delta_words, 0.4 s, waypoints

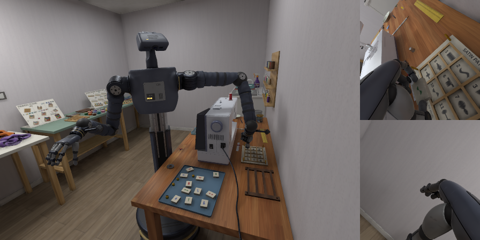R -529 376 674, -5 85 -53, -7 -53 -85, 96, tips 15 -12 123, 21 106 124, 4 106 125, -13 107 122, -28 104 102. L 440 588 1127, -15 99 5, -35 0 -94, 24, tips 16 -20 106, 17 -74 107, 6 -45 62, -10 -43 56, -22 -42 51. Base. Camera 644, -2 30 95, 100 7 0

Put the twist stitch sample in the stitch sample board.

R near 1t500500500i500500500m500500500r500500500l500500500 L right 6 down 27 away 14 tipaway 0 close 15t501492498i501507498m500500500r500500500l500500500 B500500500
